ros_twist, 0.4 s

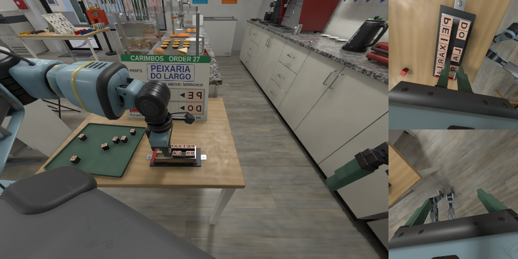R 400 -219 214, 0 0 -100, 0 -100 0, 110. L 418 231 69, 1 0 -100, -92 -39 -1, 19. Base. Camera 209 33 448, 64 29 -71, 41 -91 0

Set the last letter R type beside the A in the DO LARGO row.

right_twist: {linear: {x: 0.000, y: 0.000, z: 0.000}, angular: {x: 0.00, y: 0.00, z: 0.00}}
right_gripper: {position: 0.110}
left_twist: {linear: {x: 0.001, y: -0.001, z: -0.010}, angular: {x: 0.00, y: 0.00, z: 0.00}}
left_gripper: {position: 0.013}
cmd_vel: {linear: {x: 0.000, y: 0.000}, angular: {z: 0.000}}
